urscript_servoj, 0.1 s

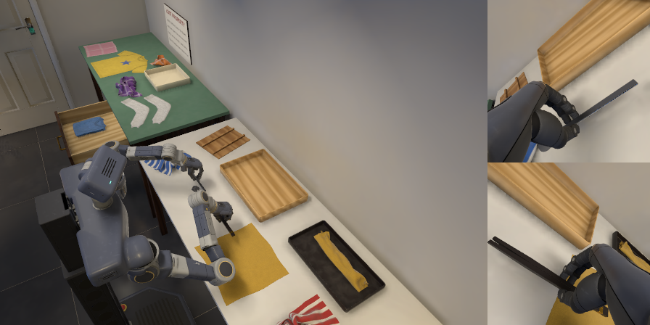R joints 13 63 -68 102 28 -102 65, 490 -5 887, 0 0 -100, 100 0 0, 11, tips 15 32 124, 24 57 125, 6 58 126, -10 43 56, -22 42 51. L joints 73 83 -83 111 63 -69 40, 490 292 906, 0 0 -100, -100 -1 0, 5, tips 16 -35 124, 24 -55 126, 7 -56 126, -10 -42 56, -22 -42 51. Torso joints 485. Base. Camera 46 -956 2159, 38 65 -66, 86 -50 0
servoj([0.2340, 1.0972, -1.1866, 1.7738, 0.4919, -1.7813, 1.1335]) # right
rq_move(226) # right
set_thumb([0.015, 0.032, 0.124]) # right
set_index([0.024, 0.057, 0.125]) # right
set_middle([0.006, 0.058, 0.126]) # right
set_ring([-0.010, 0.043, 0.056]) # right
set_little([-0.022, 0.042, 0.051]) # right
servoj([1.2703, 1.4539, -1.4522, 1.9331, 1.0965, -1.2085, 0.7015]) # left
rq_move(242) # left
set_thumb([0.016, -0.035, 0.124]) # left
set_index([0.024, -0.055, 0.126]) # left
set_middle([0.007, -0.056, 0.126]) # left
set_ring([-0.010, -0.042, 0.056]) # left
set_little([-0.022, -0.042, 0.051]) # left
set_torso([0.485])
set_base([0.000, 0.000, 0.0000])

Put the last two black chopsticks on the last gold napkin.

rq_move(255) # right
set_thumb([0.017, 0.048, 0.119]) # right
set_index([0.022, 0.049, 0.122]) # right
set_middle([0.006, 0.052, 0.123]) # right
set_little([-0.021, 0.041, 0.051]) # right
rq_move(255) # left
set_thumb([0.017, -0.050, 0.119]) # left
set_index([0.022, -0.046, 0.123]) # left
set_middle([0.006, -0.048, 0.122]) # left
set_ring([-0.011, -0.043, 0.056]) # left
set_little([-0.021, -0.042, 0.051]) # left
set_base([-0.001, -0.004, 0.0001])
